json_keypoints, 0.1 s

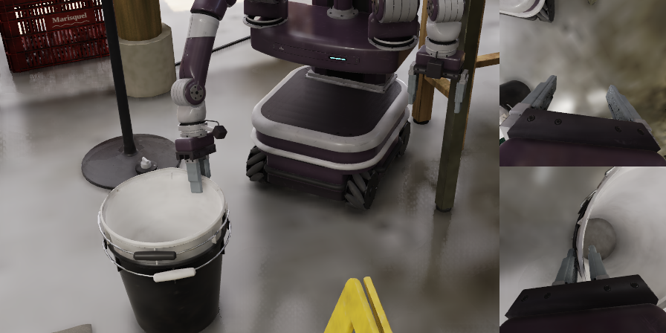R 624 -82 295, 30 25 -92, 95 -7 29, 24. L 340 381 483, 0 0 -100, 0 100 0, 94. Camera 1772 698 1254, -73 -41 -55, -47 88 -4
{"right": {"points": [588.4, -111.4, 406.0, 603.1, -80.0, 289.1, 645.3, -83.2, 301.8]}, "left": {"points": [340.2, 380.6, 602.9, 340.3, 438.1, 483.1, 340.2, 324.1, 482.7]}}

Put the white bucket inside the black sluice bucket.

{"right": {"points": [586.9, -111.7, 405.3, 588.7, -78.6, 284.0, 660.1, -84.2, 306.8]}, "left": {"points": [340.2, 380.8, 602.8, 340.3, 438.2, 483.0, 340.3, 324.2, 482.6]}}
